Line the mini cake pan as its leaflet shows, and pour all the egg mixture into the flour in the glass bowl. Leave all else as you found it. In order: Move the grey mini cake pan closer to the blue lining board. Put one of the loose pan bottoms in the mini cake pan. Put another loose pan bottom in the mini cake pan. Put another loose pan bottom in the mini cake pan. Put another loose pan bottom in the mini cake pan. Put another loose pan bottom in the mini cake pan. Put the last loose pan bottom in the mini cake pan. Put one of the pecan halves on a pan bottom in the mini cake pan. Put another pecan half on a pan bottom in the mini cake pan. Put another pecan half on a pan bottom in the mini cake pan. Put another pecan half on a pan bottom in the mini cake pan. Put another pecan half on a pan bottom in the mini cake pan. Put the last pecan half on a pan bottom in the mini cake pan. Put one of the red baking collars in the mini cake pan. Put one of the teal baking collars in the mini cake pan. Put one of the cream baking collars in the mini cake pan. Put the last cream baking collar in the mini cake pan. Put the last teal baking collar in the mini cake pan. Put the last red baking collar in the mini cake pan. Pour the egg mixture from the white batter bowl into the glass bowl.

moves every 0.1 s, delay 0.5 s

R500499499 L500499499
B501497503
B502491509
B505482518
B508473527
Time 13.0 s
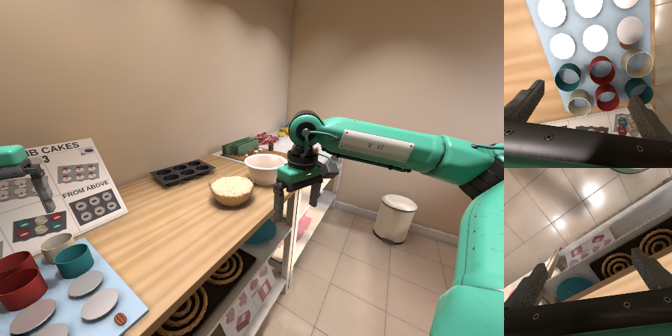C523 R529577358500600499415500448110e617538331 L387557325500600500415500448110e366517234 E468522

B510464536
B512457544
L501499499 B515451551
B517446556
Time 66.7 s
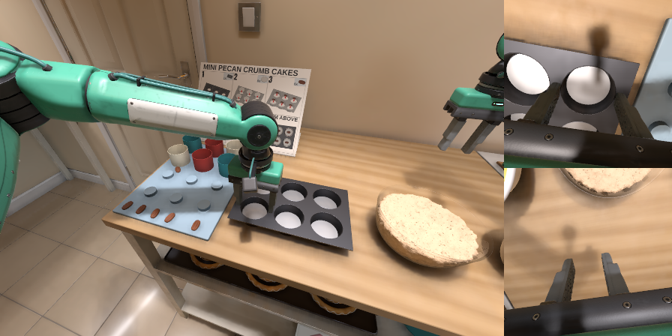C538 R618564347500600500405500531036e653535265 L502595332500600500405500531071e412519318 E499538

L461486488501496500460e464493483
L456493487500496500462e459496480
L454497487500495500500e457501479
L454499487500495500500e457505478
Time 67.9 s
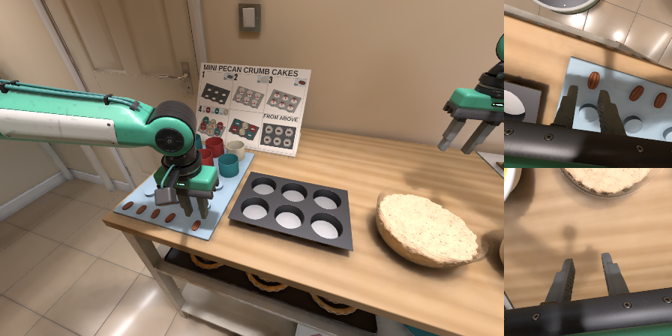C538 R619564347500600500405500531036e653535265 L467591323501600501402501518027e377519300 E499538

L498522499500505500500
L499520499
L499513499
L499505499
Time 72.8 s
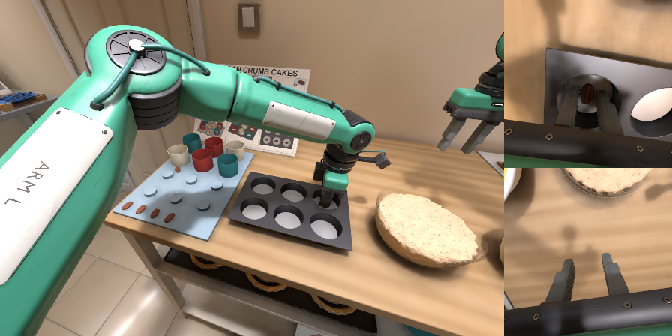C538 R618564347500600500405500531036e652535265 L549602339500600499469499405024e463517317 E499538

L476468496500511500500e475484498
L459481494499519500503e459489503
L450491494499524500500e451495505
L448496494500526500500e450499504
L448499493500526500500e450501502
L448500492500526500500e450503500
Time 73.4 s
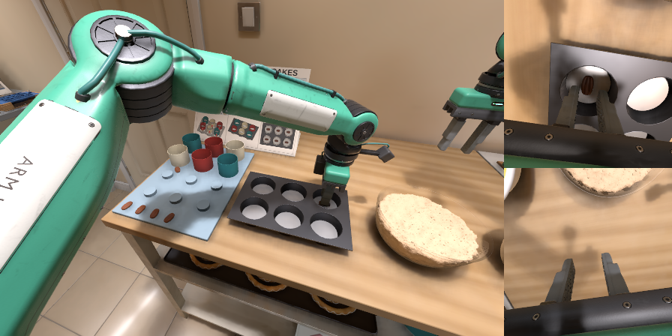C538 R618564347500600500405500531036e652535265 L546593339500600500464500407024e456511315 E499538

L448500493499526500500e450506499
L448499493499525501500
L448499493500525501500
L448500493500526500500
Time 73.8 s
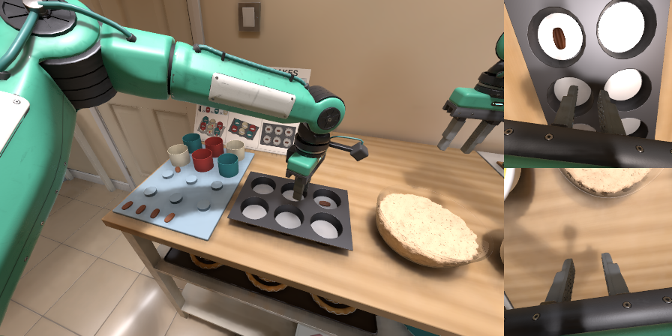C538 R618564347500600500405500531036e653535265 L525590337500600500433501426027e434509316 E499538

L447500493499526500500e450512487
L447500493499526501500e452512484
L448499493500525501500e453513481
L449500493500525501500e454515479
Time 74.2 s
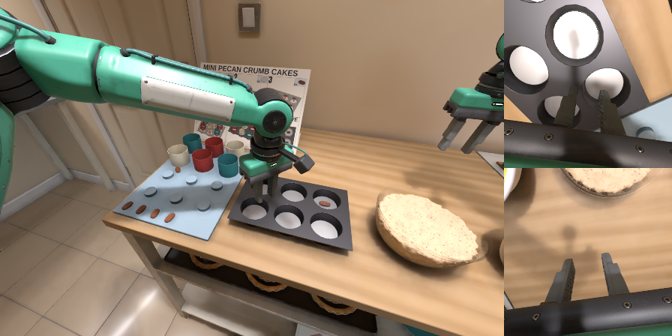C538 R618564347500600500405500531036e653535265 L502590334500600500410500457027e411512314 E499538

L449500494500526500500e455517476
L448500494500525500500e457519473
L451502494500523501500e461518473
L459504494500520501500e469517476
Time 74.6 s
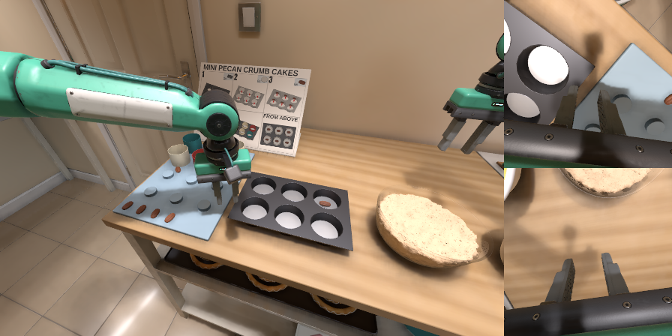C538 R619564347500600500405500531036e653535265 L480590331500600500400500495027e388517307 E499538

L476503496499512501500e482510486
L492501498
hold
L500500500500500500500
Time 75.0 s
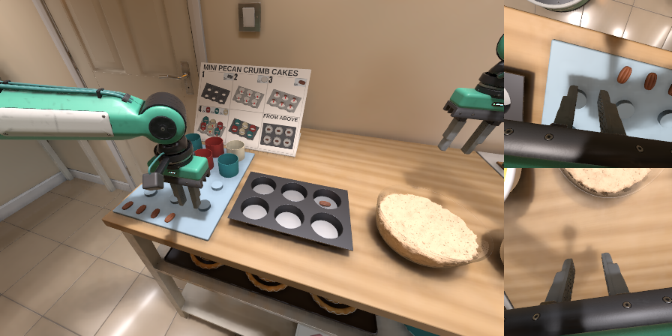C538 R619564347500600500405500531036e653535265 L457590329501600501406501533027e368525295 E499538

hold
hold
L500508499500499500500
L500517499500498500500
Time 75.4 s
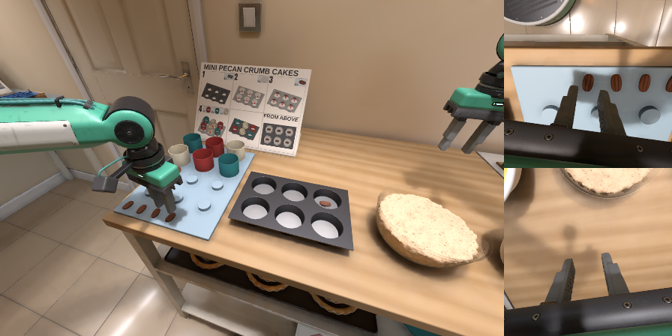C538 R619564347500600500405500531036e653535265 L449591328500600500412500547027e364527291 E499538

L499521499
L499520499
L499513499
hold
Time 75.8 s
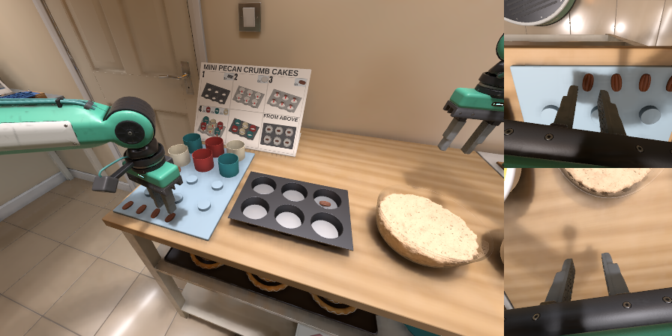C538 R619564347500600500405500531036e653535265 L449593328500600500411500547027e364528291 E499538

L500500499
L500501499500500500488
hold
hold
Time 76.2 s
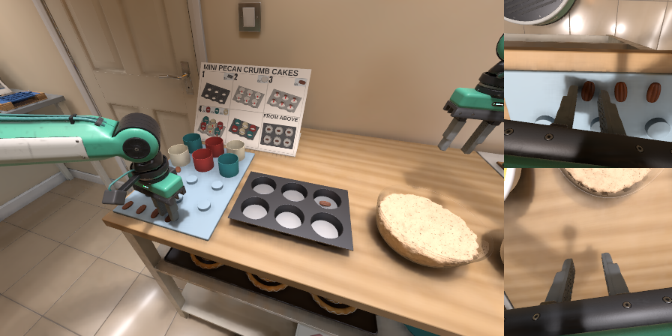C538 R619564347500600500405500531036e653535265 L449601328500600499411500545027e363532293 E499538

hold
L499501499500500500497
hold
hold
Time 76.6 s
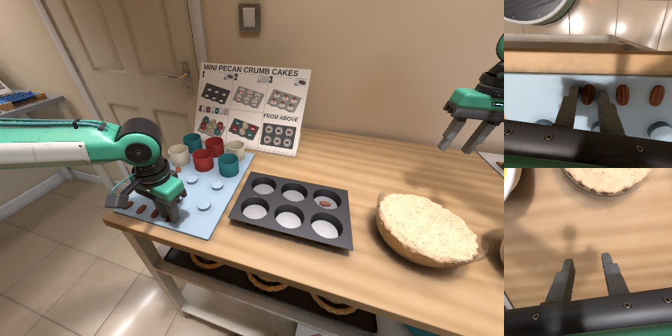C538 R619564347500600500405500531036e653535265 L449601328500600500411500545017e364532293 E499538

L509486498500504500500e507490504
L520474497500509500500e516483510
L535475496501515500500e526482519
L545484495500519500500e535486527
L550492495500522500500e541490531
L550497494500522500500e543494530
L550498494500522500500e545496529
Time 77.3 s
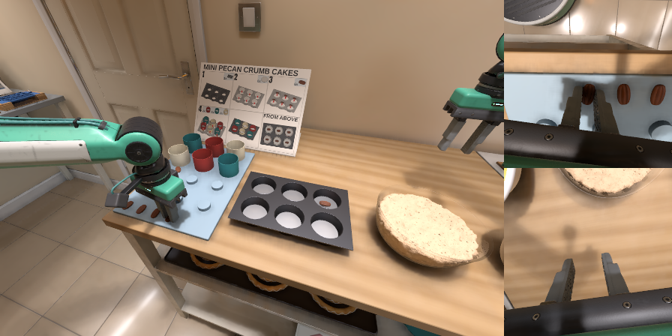C538 R619564347500600500405500531036e653535265 L453596328500600500414500551016e367528295 E499538

L551499494500522499500e546498526
L551499494500522499500e547500524
L550500494500522499500e548503521
L550500494500522499500e549502518
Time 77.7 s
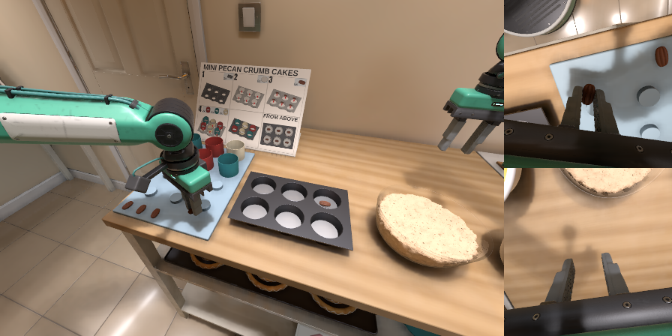C538 R619564347500600500405500531036e653535265 L472591326500600500431500573016e384523307 E499538

L550499494500523499500
L550499494501523500500
L550500494501522500500
L551499494500522499500e551507507
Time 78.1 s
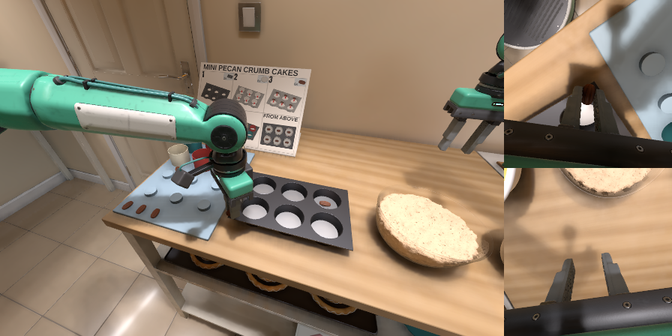C538 R619564347500600500405500531036e653535265 L495591323499600500460500591016e405522318 E499538

L550500494500522499500e550507504
L546502495500520499500e547510502
L540504495500517499500e540511501
L523503497501510499500
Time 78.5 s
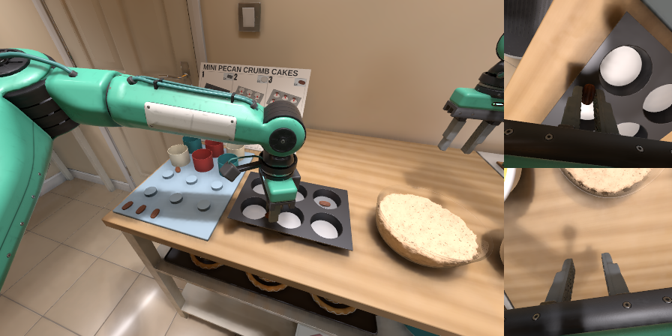C538 R618564347500600500405500531036e653535265 L517591321499600500493500600016e428524323 E499538

hold
hold
hold
L499499499500500500500
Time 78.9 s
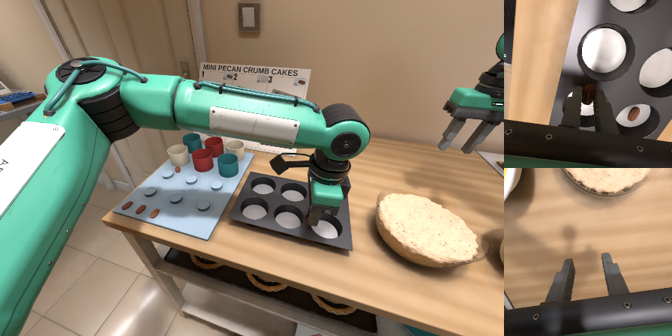C538 R618564347500600500405500531036e652535265 L541592318500600499528501596016e448527324 E499538

hold
L500503499
L501510498
L501515498
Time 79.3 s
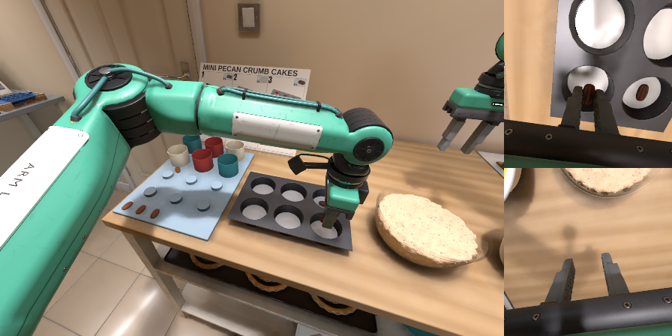C538 R618564347500600500405500531036e653535265 L542593318500600500531500595016e450528324 E499538

L500518498
L499515499
L499509499
L499503499500500500508
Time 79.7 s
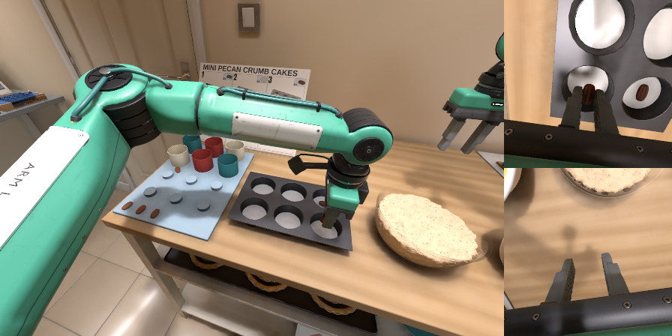C538 R618564347500600500405500531036e652535265 L543594318500600500531500595016e450529325 E499538

hold
hold
hold
hold
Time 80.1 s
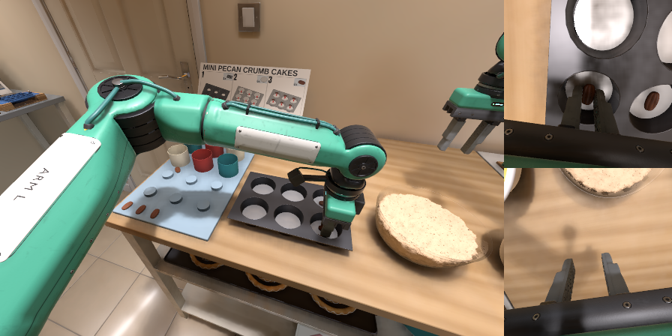C538 R618564347500600500405500531036e652535265 L543602318500600500531500595016e451533326 E499538

hold
L496481500500499500500
L490465500500496500500e489481495
L473470502500487500500e473479496
L456483504500479500503e458485498
L447493505500475500500e450490497
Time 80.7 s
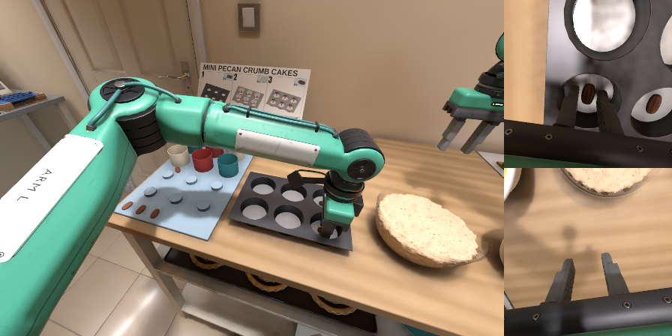C538 R618564347500600500405500531036e652535265 L543602318500600500531500595024e451533326 E499538

L446497505500474500500e449493495
L447499505500474500500e450493492
L447499505500474500500
L446499505500474500500
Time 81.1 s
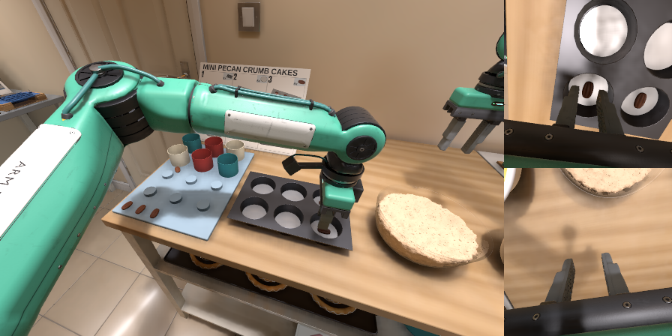C538 R618564347500600500405500531036e652535265 L535591319500600500517500598024e439525324 E499538

L445500506500474501500
L446500506500475501500e453498481
L447499505499474500500e453499478
L447499505499474500500e453501476
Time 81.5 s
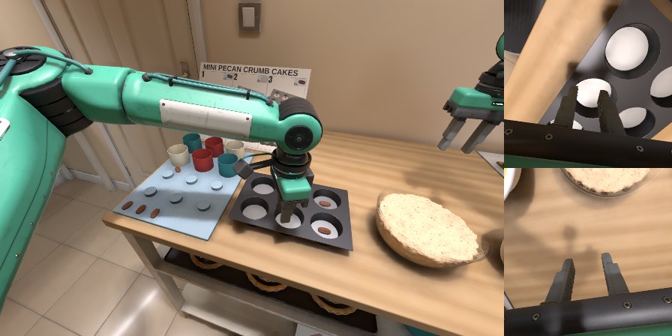C538 R618564347500600500405500531036e653535265 L512590322501600500478500598027e416521320 E499538

L446499505500474501500e455503474
L446499505500474501500e457506472
L447499505500474500500e459508470
L447499506500474500500e461507468
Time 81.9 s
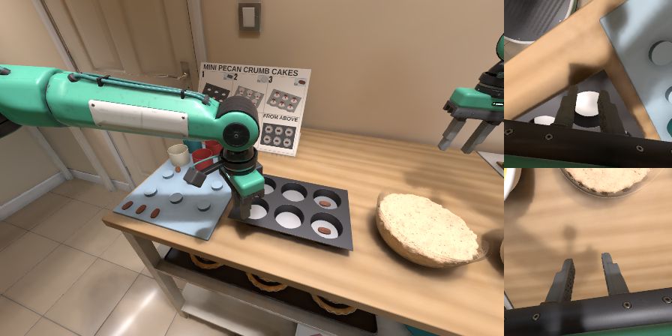C538 R618564347500600500405500531036e653535265 L488590325500600500442500581027e393521312 E499538

L447500505500475501500e465509468
L450502505500477501500e469511470
L457505504500479500500e475512474
L475503502500487501500
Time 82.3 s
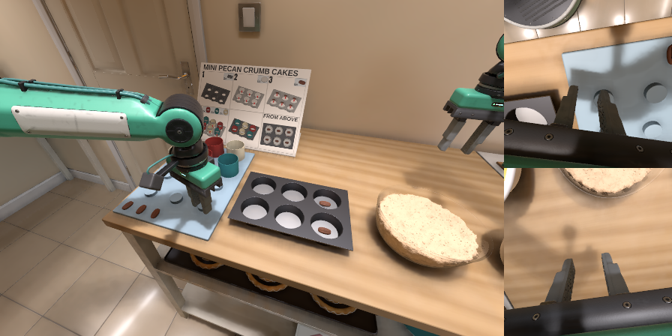C538 R619564347500600500405500531036e653535265 L465590328501600500414501552027e373523299 E499538

L492501500
L500499500
hold
L500500499500501500500
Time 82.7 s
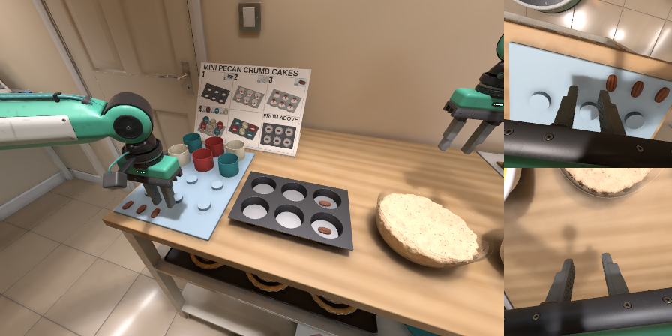C538 R619564347500600500405500531036e653535265 L443591331501600500401501517027e359528285 E499538

L499508499500504499500
L498516500500506499500
L498521500501504500500
L499521499
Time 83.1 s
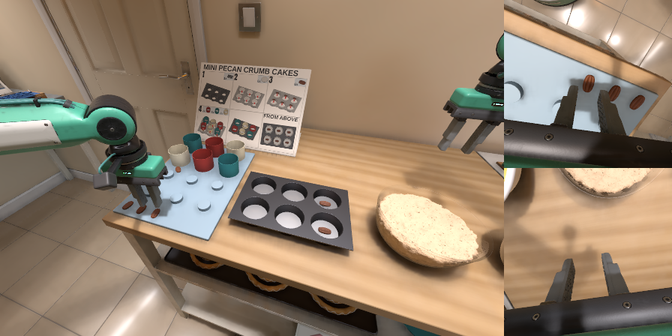C538 R619564347500600500405500531036e653535265 L438591331500600500400500509027e358528284 E499538

L500513499
hold
hold
L500501499500500500488
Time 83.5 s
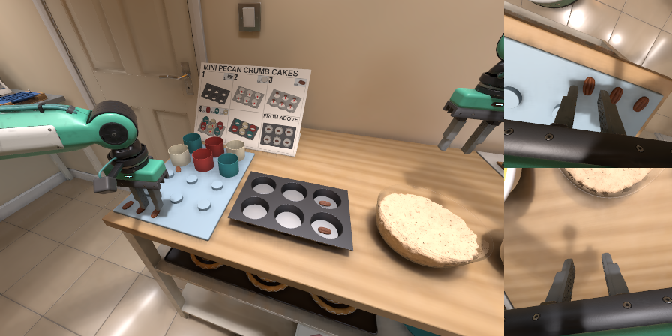C538 R619564347500600500405500531036e653535265 L438596332500600500401500515027e358531285 E499538

hold
hold
hold
hold
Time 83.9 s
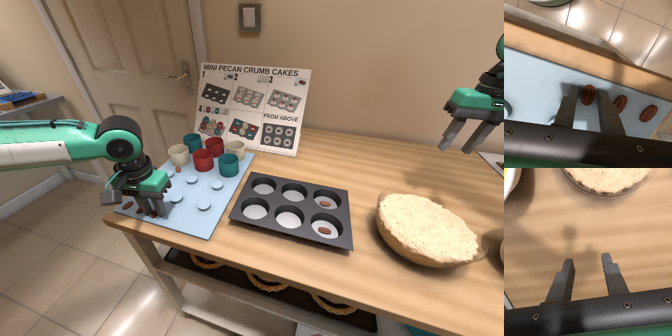C538 R619564347500600500405500531036e653535265 L438601332500600500401500515027e358533286 E499538

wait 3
L508486501500496500500
L519474502500491500500e517481512
L533474504500486500500e526476520
L543483506500481500500e536478529
L548492507500478500500e541481532
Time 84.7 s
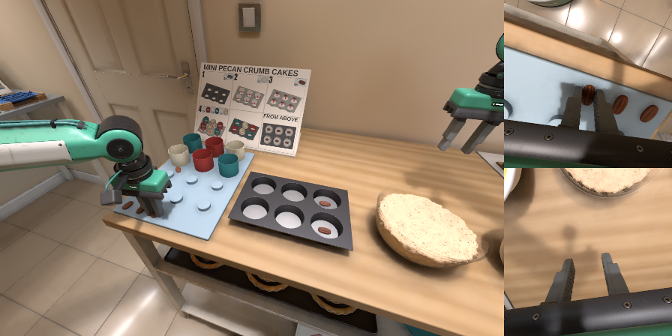C538 R619564347500600500405500531036e653535265 L438601332500600500401500515016e358533286 E499538

L549496507500478500500e543483531
L549498507500478500500e545486529
L550499507501478499500e546488526
L549499507501478499500e546489523
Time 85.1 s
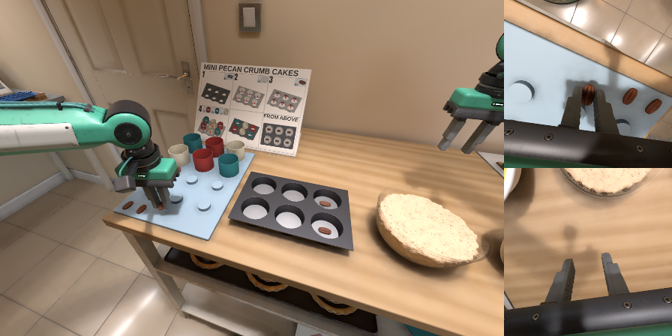C538 R619564347500600500405500531036e653535265 L449592333500600500400500499016e368523294 E499538

L549499507501477499500e548491521
L549500507501477500500e549492518
L549500507500478499500e550494515
L549499507500478499500
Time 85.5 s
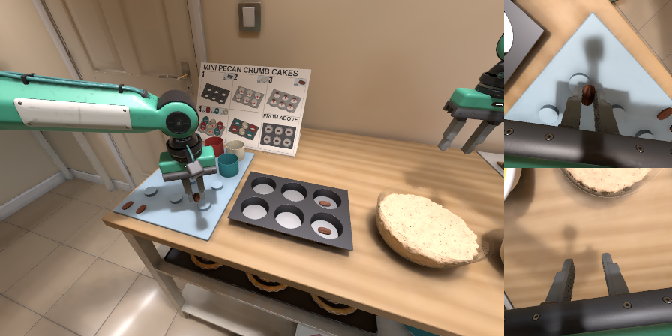C538 R619564347500600500405500531036e653535265 L471591337499600500406499465016e388516306 E499538

L549499507501478500500
L549499507501478500500
L548499507501478499500e550500506
L545502506501479499500e547501503
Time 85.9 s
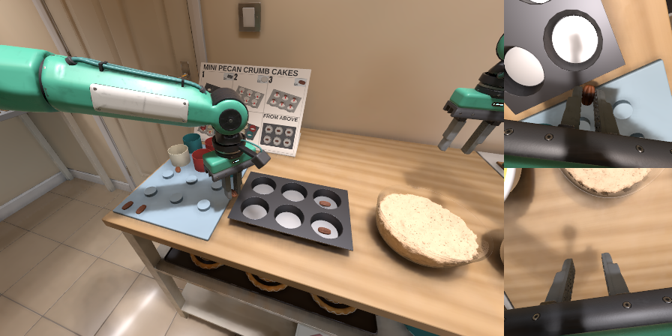C538 R619564347500600500405500531036e653535265 L493591340499600500424499435016e410512314 E499538

L538504505501482499500e541504502
L522503503500490499500
hold
hold
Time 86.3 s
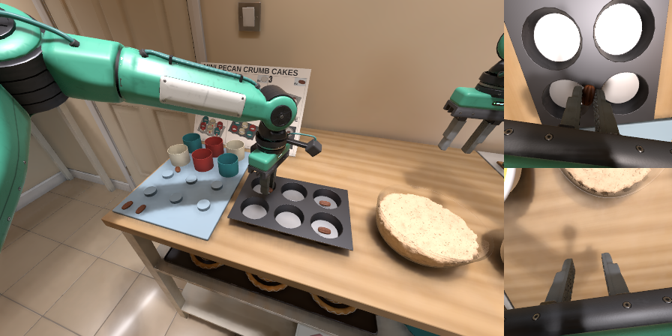C538 R618564347500600500405500531036e653535265 L516591343499600500450499414016e432511317 E499538

L498499499501500500500
L499499499
hold
hold
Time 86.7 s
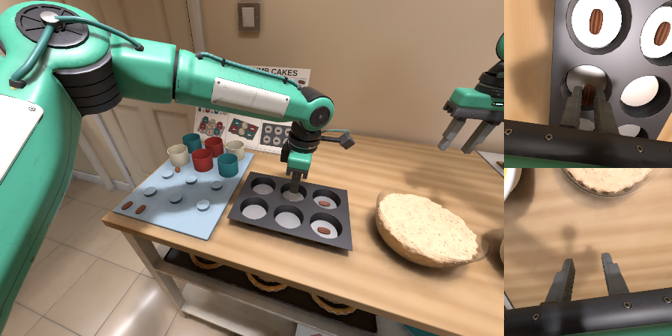C538 R618564347500600500405500531036e652535265 L529593345500600499469499405016e443512318 E499538

hold
hold
L498499500
hold
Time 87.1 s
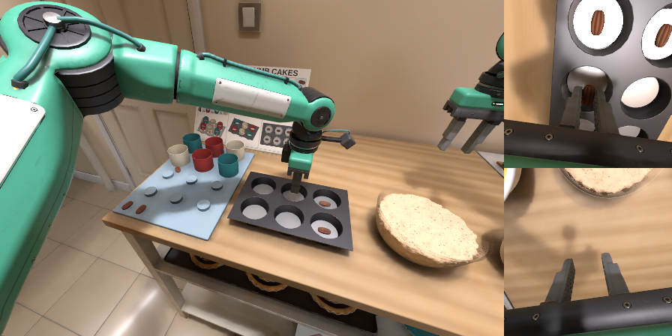C538 R618564347500600500405500531036e652535265 L529593345500600500469500405016e443512318 E499538

hold
hold
L498507499
L498515499
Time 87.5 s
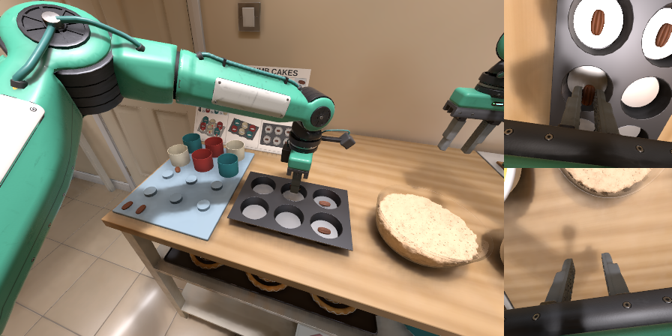C538 R618564347500600500405500531036e652535265 L529593345500600500469500405016e443512318 E499538

L498518499
L499518499
L499513499
L499506499500500499508
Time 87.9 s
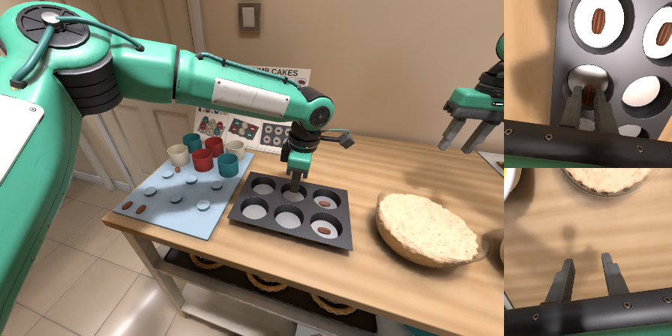C538 R618564347500600500405500531036e652535265 L528594346500600500469500405016e443512318 E499538

hold
L499500499500500500500
hold
hold
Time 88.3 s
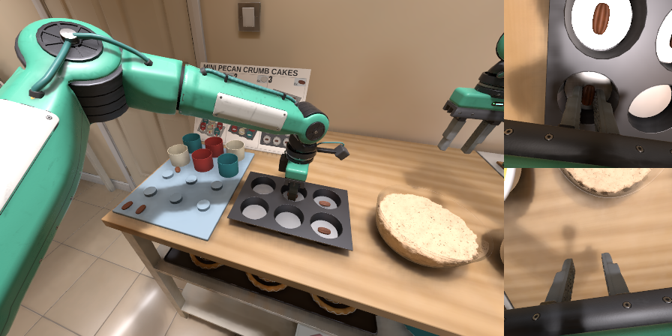C538 R618564347500600500405500531036e653535265 L528601345500600500469500405016e443516320 E499538

hold
hold
hold
L500500499
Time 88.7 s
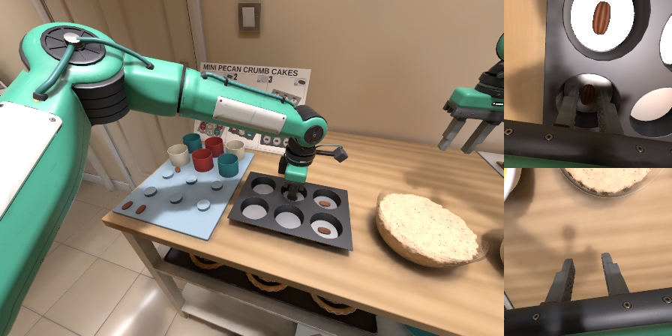C538 R618564347500600500405500531036e652535265 L528602346500600500469500405024e443517320 E499538

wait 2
L497482498500501500500e499491496
L492466498500503500500e491484492
L476468496500511500500e474487494
L459481494500518500503e459495497
L449491495500522500500e451499497
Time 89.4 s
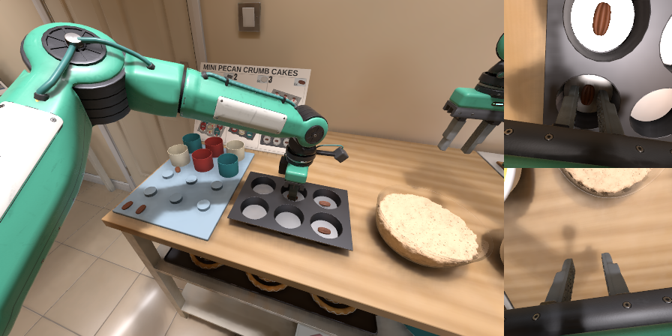C538 R618564347500600500405500531036e653535265 L528602346500600500469500405024e443517320 E499538

L447497494500523500500e450503495
L448499493499523500500e450506493
L449499493499523500500e451508492
L448499493500524500500e451509489
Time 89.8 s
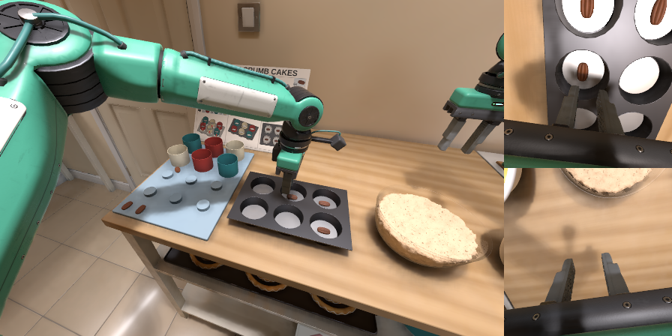C538 R618564347500600500405500531036e652535265 L518591344500600500455500411027e432511317 E499538

L447500493500524500500e452511486
L447500493500523501500e453512484
L448499493500523501500e453513481
L448500494499523501500e456514479
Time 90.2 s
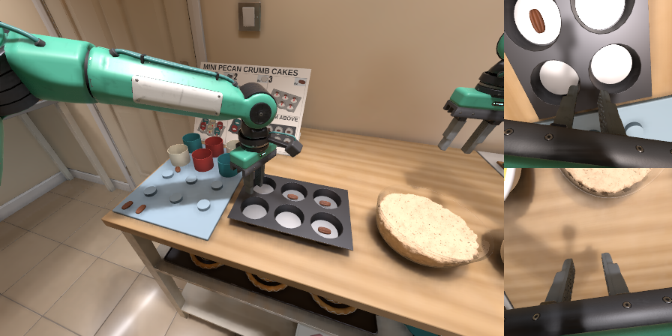C538 R618564347500600500405500531036e653535265 L496590342501600500427500432027e409512314 E499538

L448500494499523500500e457515476
L448499494500523500500e458516473
L448499493500523501500e460517471
L448500493500523501500e463518469
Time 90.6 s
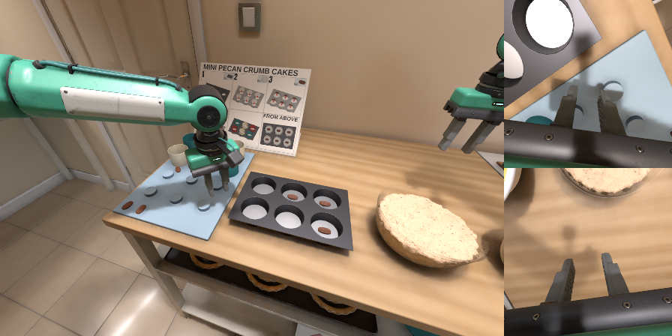C538 R619564347500600500405500531036e653535265 L473590339500600501407501463027e387517306 E499538

L448500494500523500500e466519468
L452502494500522500500e471519470
L459504495499519501500e476516474
L475503497499511501500
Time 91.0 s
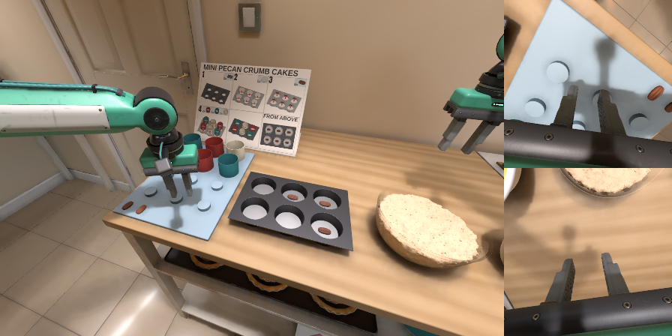C538 R619564347500600500405500531036e653535265 L450590337500600500400500498027e368524294 E499538

L492501499
hold
hold
hold
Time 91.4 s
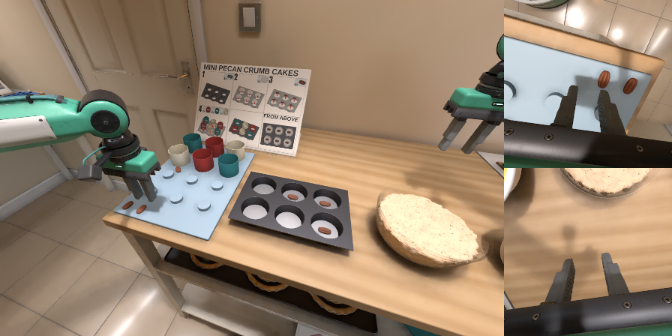C538 R619564347500600500405500531036e653535265 L430591335501600500405501530027e354532280 E499538

hold
L499508499501499500500
L499516499501498500500
L499521499
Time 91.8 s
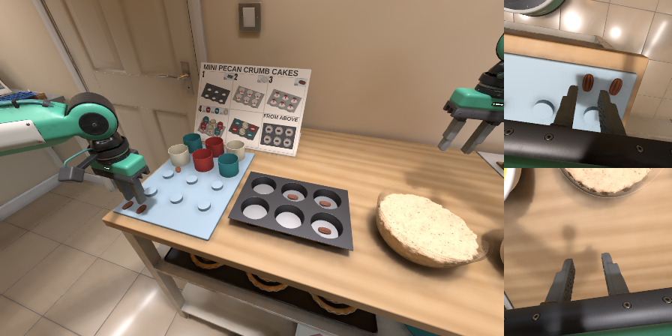C538 R619564347500600500405500531036e653535265 L428592335500600500405500533027e353533279 E499538

L500520499
L500513499
L500504499
hold
hold
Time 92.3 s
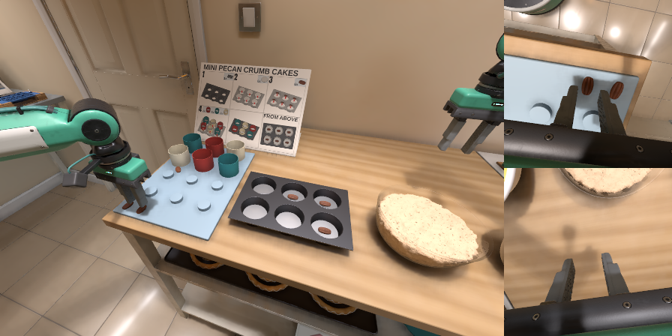C538 R619564347500600500405500531036e653535265 L428596335500600500405500531027e353536279 E499538

L499501499500500500488
hold
hold
L500501499500500500497
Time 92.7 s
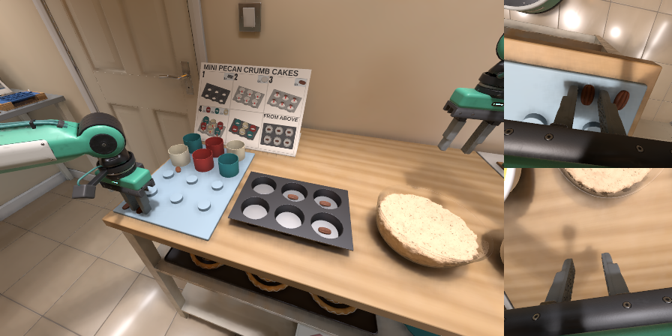C538 R619564347500600500405500531036e653535265 L428601335500600500405500531027e352537280 E499538

hold
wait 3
L509487498500495500500
L521474497500489500500e513482512
L536474496500484500500e522475521
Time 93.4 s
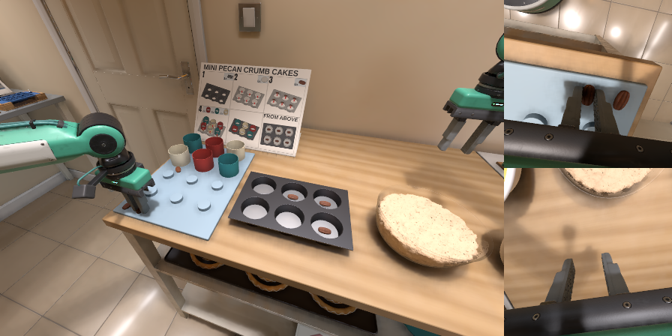C538 R619564347500600500405500531036e653535265 L428601335500600500405500531016e352537280 E499538

L546484495500479500500e529476528
L550492494500476500500e534478531
L550496494500475500500e537480531
L551498494500475500500e539482531
L551499494500475499500e542483529
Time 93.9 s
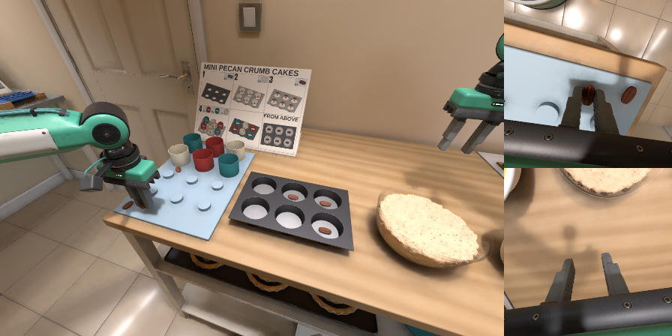C538 R619564347500600500405500531036e653535265 L437593334500600500401500516016e358531285 E499538

L551500494501475499500e544483526
L551500494501475499500e547484523
L551499494500475499500e548486521
L551499494500475499500e550486518
